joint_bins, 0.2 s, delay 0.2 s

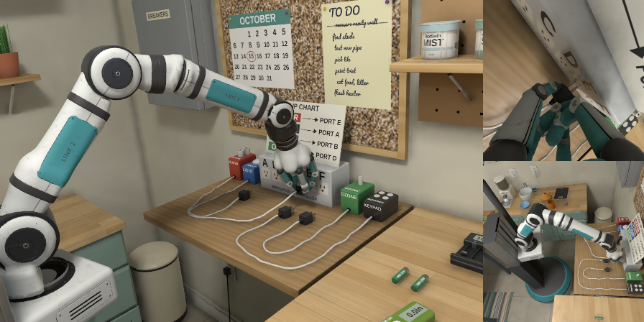R joints 26 33 85 10 42 69, 694 -276 66, 37 -5 -93, -20 -98 -3, 19, tips 0 -23 152, -20 7 93, 8 12 148, -8 12 148, 13 4 122. Torso joints 608. Camera -284 -790 522, 77 56 -32, 56 -82 -10

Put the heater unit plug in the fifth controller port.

128 131 123 127 130 129 7 128 128 128 128 128 128 128 128 128 128 128 128 128 128 128 128
